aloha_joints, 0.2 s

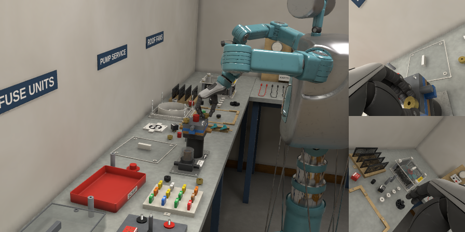R joints 111 61 -100 123 70 -115 129, 427 -361 270, 0 0 -100, 26 -97 0, 96, tips 15 -12 123, 24 105 124, 6 106 125. L joints 105 35 -111 125 55 -92 123, 451 161 180, 0 -1 -100, -87 -49 1, 16, tips 15 -32 124, 24 -62 125, 7 -64 125. Torso joints 327. Base. Camera 166 1733 699, 25 -92 -32, -96 -27 4
[1.841, 0.608, -1.934, 2.182, 0.968, -1.602, 2.145, 0.17, 0.015, -0.032, 0.124, 0.024, -0.062, 0.125, 0.007, -0.064, 0.125, 1.943, 1.073, -1.741, 2.140, 1.226, -2.001, 2.256, 1.00, 0.015, -0.012, 0.123, 0.024, 0.105, 0.124, 0.006, 0.106, 0.125, 0.327, 0.000, 0.000, 0.000]

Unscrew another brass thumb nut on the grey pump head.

[1.817, 0.446, -1.900, 1.989, 1.220, -1.810, 2.548, 0.01, 0.016, -0.044, 0.120, 0.023, -0.057, 0.124, 0.006, -0.056, 0.122, 1.942, 1.074, -1.741, 2.142, 1.226, -2.000, 2.258, 1.00, 0.015, -0.012, 0.123, 0.024, 0.105, 0.124, 0.006, 0.106, 0.125, 0.328, 0.000, 0.000, 0.000]
